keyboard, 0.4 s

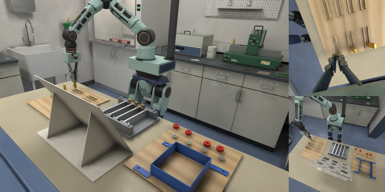R -454 430 1233, 0 100 -1, -64 0 -77, 7. Base. Camera 521, 1 40 92, 100 -3 0

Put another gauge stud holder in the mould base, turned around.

> d12 r57 s16 e7 x7
